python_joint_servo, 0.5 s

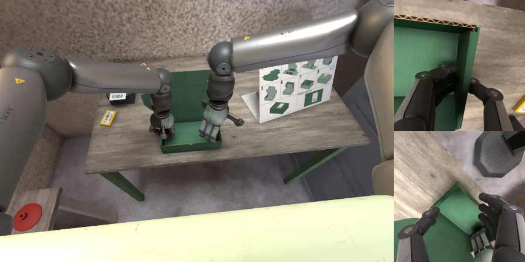R joints 97 25 -115 104 -68 1 28, 487 -114 948, 0 -2 -100, -77 63 -1, 76, tips 0 -48 145, 23 46 146, 0 46 146, -23 46 146. L joints 86 8 -123 74 -64 2 69, 553 103 840, 1 14 -99, -1 99 14, 5, tips 0 12 143, 23 -10 144, 0 -11 144, -23 -11 144. Torso joints 826. Base. Head -6 58. Camera 125 -7 1538, 52 -5 -85, -10 -100 0
right.servo_j([1.697, 0.428, -2.007, 1.821, -1.190, 0.010, 0.488])
right.gripper.move(0.076)
right.move_thumb(0.000, -0.048, 0.145)
right.move_index(0.023, 0.046, 0.146)
right.move_middle(0.000, 0.046, 0.146)
right.move_ring(-0.023, 0.046, 0.146)
left.servo_j([1.508, 0.145, -2.152, 1.295, -1.108, 0.030, 1.200])
left.gripper.move(0.005)
left.move_thumb(0.000, 0.012, 0.143)
left.move_index(0.023, -0.010, 0.144)
left.move_middle(0.000, -0.011, 0.144)
left.move_ring(-0.023, -0.011, 0.144)
torso.move(0.826)
base.move(0.000, 0.000, 0.000)
head.move(-0.100, 1.018)

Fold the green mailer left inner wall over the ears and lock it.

right.servo_j([1.697, 0.429, -2.007, 1.825, -1.190, 0.007, 0.491])
left.servo_j([1.504, 0.142, -2.155, 1.293, -1.108, 0.026, 1.201])
left.gripper.move(0.014)
left.move_thumb(0.000, 0.017, 0.142)
left.move_index(0.023, -0.016, 0.143)
left.move_middle(0.000, -0.017, 0.144)
left.move_ring(-0.023, -0.017, 0.144)
head.move(-0.103, 1.018)
